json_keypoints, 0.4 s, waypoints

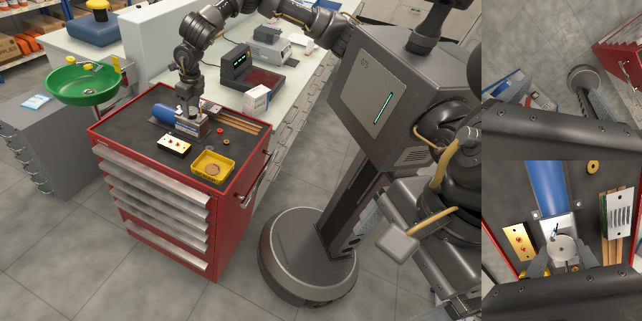R 614 -244 994, 0 0 -100, -62 -78 0, 53. L 420 478 1256, 0 0 -100, 0 -100 0, 110. Camera 664 564 1576, -22 -66 -72, -97 21 10
{"right": {"points": [614.5, -244.7, 1113.6, 637.3, -215.8, 993.7, 591.6, -273.0, 993.5]}, "left": {"points": [420.4, 477.8, 1375.7, 420.4, 412.8, 1255.7, 420.3, 542.8, 1255.6]}}

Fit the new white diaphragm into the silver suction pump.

{"right": {"points": [614.3, -245.0, 1103.7, 635.9, -217.6, 983.8, 592.6, -271.8, 983.6]}, "left": {"points": [420.3, 478.1, 1375.6, 420.3, 413.0, 1255.6, 420.3, 543.0, 1255.5]}}
